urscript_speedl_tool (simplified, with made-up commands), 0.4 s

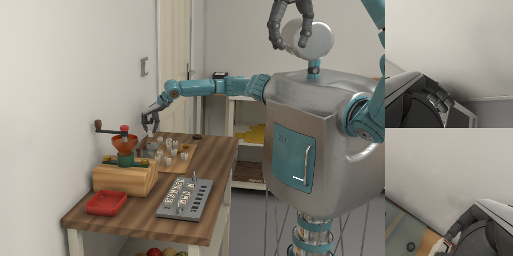R -188 543 1689, 0 100 0, -94 0 35, 9, tips 15 30 124, 16 63 125, 6 44 68. L 194 65 778, 0 100 0, 88 0 47, 45, tips 15 -17 124, 21 -77 125, 4 -77 125. Base. Camera 1471, 0 30 95, 100 -1 0

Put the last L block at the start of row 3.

right: speedl(in_tool([0.082, -0.102, -0.055, -0.01, 0.00, -0.71]), a=5)
right: rq_move(255)
right: set_thumb([0.000, 0.000, 0.000])
right: set_index([0.000, 0.000, 0.000])
right: set_middle([0.000, 0.000, -0.008])
left: speedl(in_tool([0.000, 0.000, 0.000, 0.00, 0.00, 0.00]), a=5)
left: rq_move(136)
left: set_thumb([0.000, 0.000, 0.000])
left: set_index([0.000, 0.000, 0.000])
left: set_middle([0.000, 0.000, 0.000])
set_base([0.000, 0.000, 0.000])
